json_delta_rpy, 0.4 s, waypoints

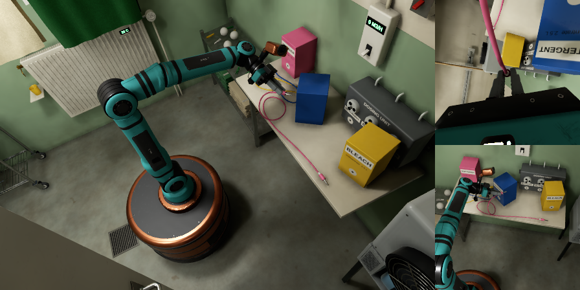R 666 36 1034, 49 -76 -42, 66 64 -38, 14. Base. Camera 434 -787 1888, -6 59 -80, 97 -15 -19

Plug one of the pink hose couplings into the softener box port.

{"arm": {"position": {"x": 32.8, "y": 154.9, "z": -36.8}, "rotation": {"roll": -5.5, "pitch": 2.7, "yaw": 27.2}, "grip": 0.00}}
